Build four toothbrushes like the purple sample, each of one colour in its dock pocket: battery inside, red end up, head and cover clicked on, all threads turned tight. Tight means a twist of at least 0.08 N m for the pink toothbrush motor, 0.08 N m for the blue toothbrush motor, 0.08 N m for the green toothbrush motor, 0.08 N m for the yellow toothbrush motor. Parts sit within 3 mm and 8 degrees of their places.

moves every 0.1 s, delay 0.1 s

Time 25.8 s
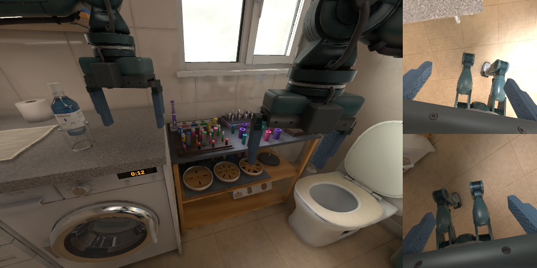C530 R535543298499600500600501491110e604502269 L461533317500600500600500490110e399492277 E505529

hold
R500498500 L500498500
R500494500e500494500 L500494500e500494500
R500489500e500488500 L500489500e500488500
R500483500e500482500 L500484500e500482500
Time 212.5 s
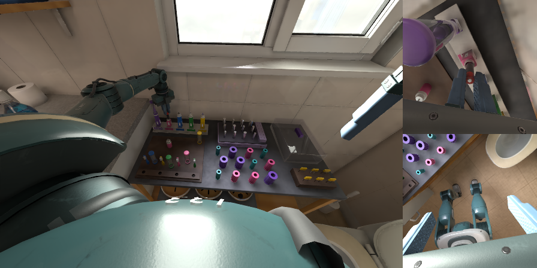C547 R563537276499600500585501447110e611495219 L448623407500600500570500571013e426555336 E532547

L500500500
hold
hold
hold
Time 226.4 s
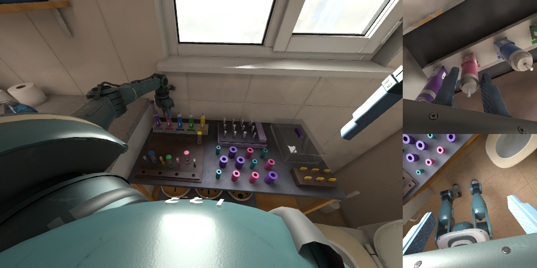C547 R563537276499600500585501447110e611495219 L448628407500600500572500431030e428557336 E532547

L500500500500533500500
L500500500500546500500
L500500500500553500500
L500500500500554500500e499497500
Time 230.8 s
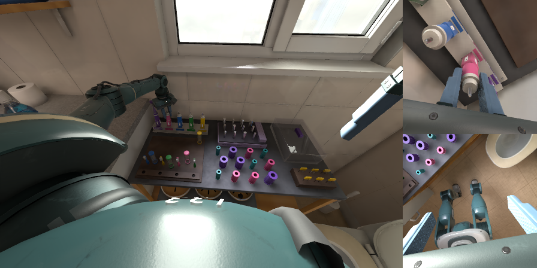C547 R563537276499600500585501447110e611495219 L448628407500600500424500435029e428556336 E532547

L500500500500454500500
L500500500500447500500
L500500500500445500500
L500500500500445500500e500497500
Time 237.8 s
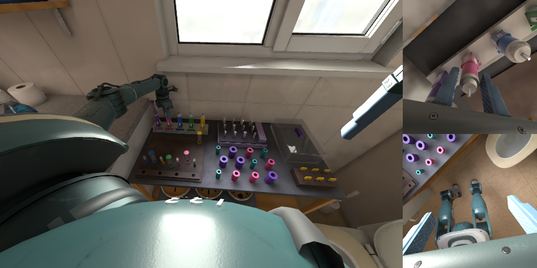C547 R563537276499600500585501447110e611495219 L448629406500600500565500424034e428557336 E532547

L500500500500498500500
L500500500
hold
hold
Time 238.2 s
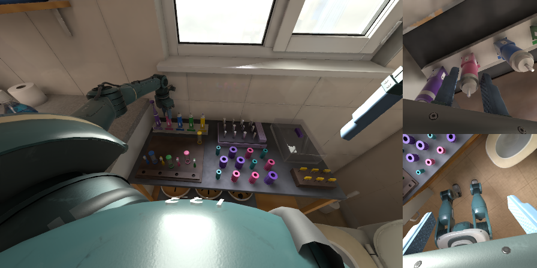C547 R563537276499600500585501447110e611495219 L448629407500600500573500431034e428557336 E532547

hold
L500500500500508500487
L500500500500518500500
L500500500500533500500
L500500500500546500500
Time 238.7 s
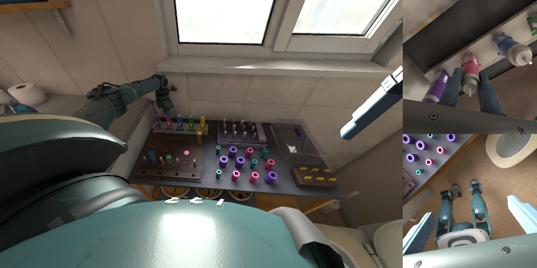C547 R563537276499600500585501447110e611495219 L448629407500600500559500419025e428557336 E532547

L500500500500552501500
L500500500500553501500
L500500500500554500500e499497501
L500500500500554500500
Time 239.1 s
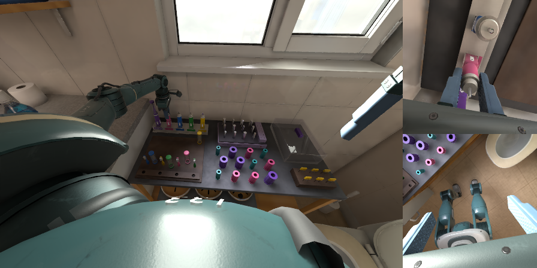C547 R563537276499600500585501447110e611495219 L448629406500600500487500401025e428557336 E532547

L500500500500554500500
L500499500500551500500
L500499500500532500500
L500500500500512500500
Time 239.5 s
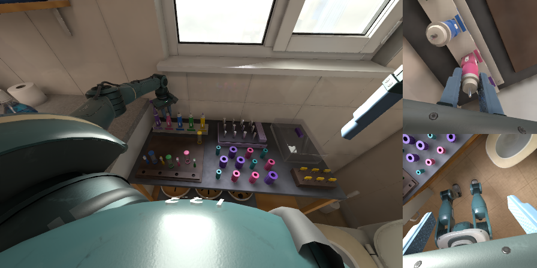C547 R563537276499600500585501447110e611495219 L448628406500600500422500438025e427557336 E532547

hold
hold
L500500500500494500510
L500500500500486500509
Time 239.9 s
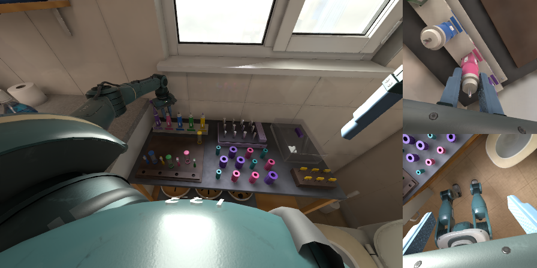C547 R563537276499600500585501447110e611495219 L448628406500600500421500439025e428557336 E532547

L500500500500470500500
L500500500500454500500
L500500500500446500500e500498500
L500500500501445500500
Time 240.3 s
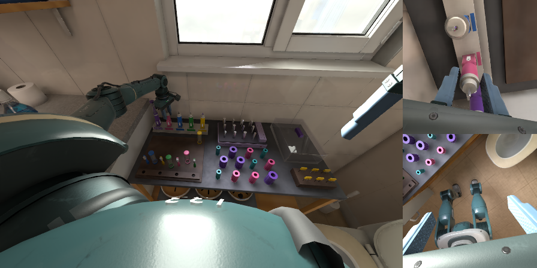C547 R563537276499600500585501447110e611495219 L448628406500600500471500404034e428557336 E532547

L500500500501445500500
L500501500500445500500
L500500500500445499500
L500500500500448499500
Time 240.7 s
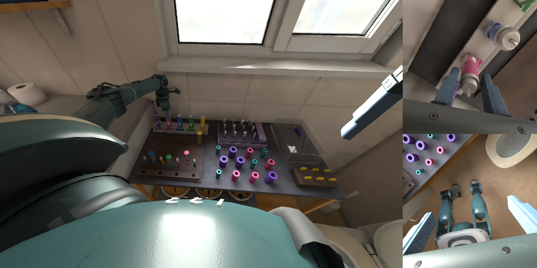C547 R563537276499600500585501447110e611495219 L448629407500600500540500408034e428557336 E532547

L500499500500467500500e501497501
L501500500500488500500
L500500500500498500500
hold
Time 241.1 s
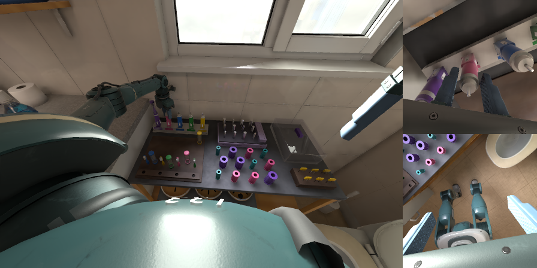C547 R563537276499600500585501447110e611495219 L448629407500600500573500432034e428557336 E532547

L500500500
hold
L500500500500504500487
L500500500500512500500
L500500500500525500500
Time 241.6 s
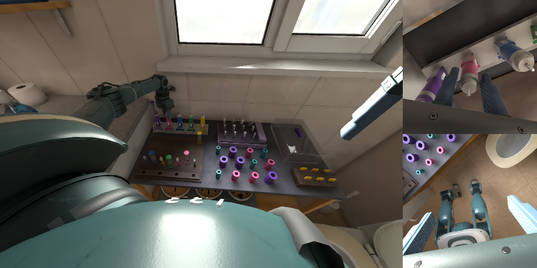C547 R563537276499600500585501447110e611495219 L448629406500600500570500428026e428557336 E532547

L500500500500540500500
L500500500500550500500
L500500500500553500500
L500500500500554501500
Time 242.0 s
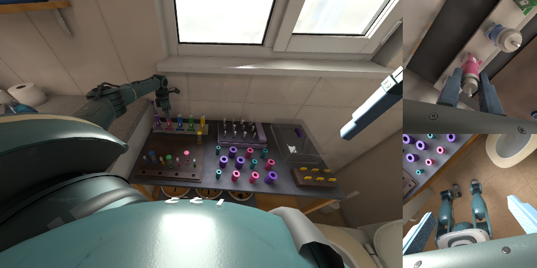C547 R563537276499600500585501447110e611495219 L448629406500600500526500403025e428557336 E532547

L500499500500555501500
L500499500500555500500e499497501
L500500500500554500500
L500500500500542500500
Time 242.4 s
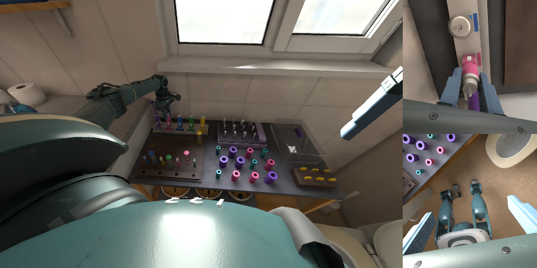C547 R563537276499600500585501447110e611495219 L448629406500600500449500414025e427557336 E532547

L500500500500521500500
hold
hold
L500500500500494500510
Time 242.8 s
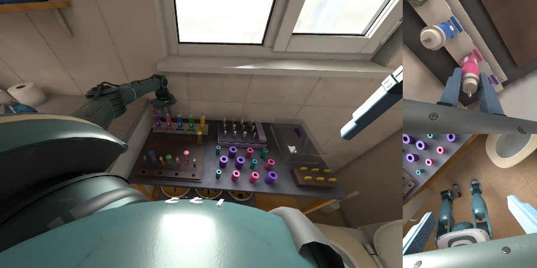C547 R563537276499600500585501447110e611495219 L448629406500600500420500439025e427557336 E532547

L500500500500486500509
L500500500500469500500
L500500500500454500500
L500500500500447500500e501498501
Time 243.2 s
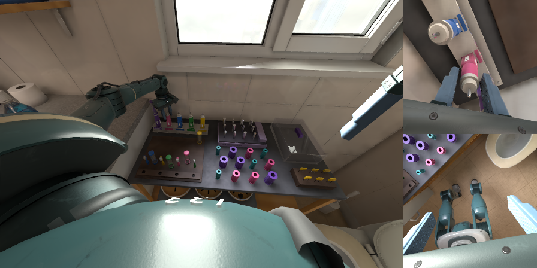C547 R563537276499600500585501447110e611495219 L448629406500600500437500423034e427557336 E532547

L500500500500445500500
L500500501500444500500
L500501500500444500500
L500500500500445500500
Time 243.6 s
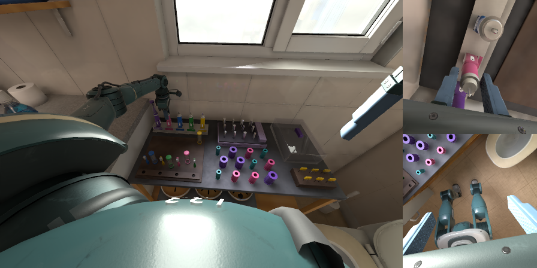C547 R563537276499600500585501447110e611495219 L448629407500600500511500401034e428557336 E532547

L500500500501448500500
L500500500501467499500
L500500500500488499500
hold
